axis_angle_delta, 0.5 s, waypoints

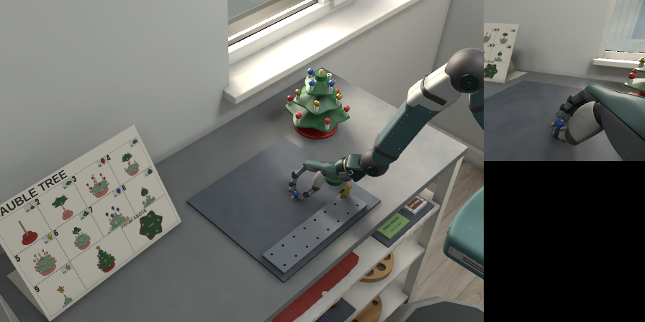R 531 290 25, 19 61 -77, 98 -15 13, 18, tips 15 30 125, 24 63 126, 7 65 126. Camera -146 1190 1195, 52 -52 -68, -71 -71 0

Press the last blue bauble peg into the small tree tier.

position: -0.1 0.0 -0.2; rotation: -0.20 0.96 0.18 0.3; gripper: 0.0; thumb: 0.0 0.8 -0.1; index: -0.1 -0.7 -0.1; middle: 0.0 -0.6 -0.1
